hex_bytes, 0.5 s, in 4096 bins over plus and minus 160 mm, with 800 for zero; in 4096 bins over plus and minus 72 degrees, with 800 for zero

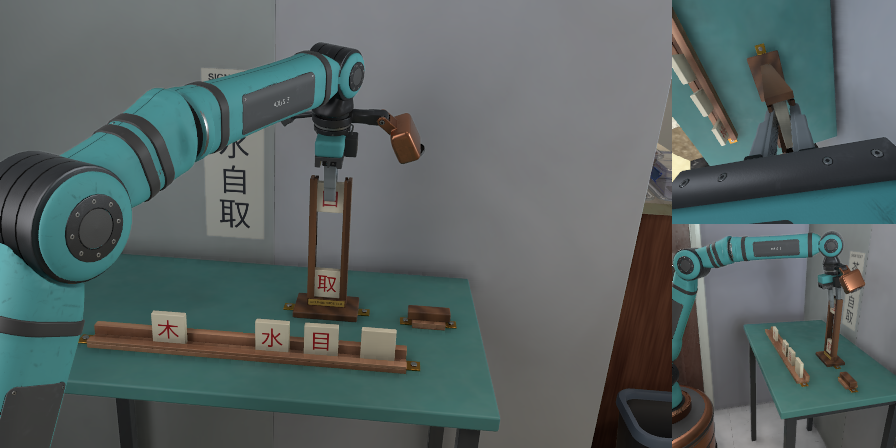R 4 367 1129, 1 98 18, 9 -18 98, 16. Camera 612, 1 36 93, 100 -4 0

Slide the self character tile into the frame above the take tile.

7FB79E9395D78017F5D42
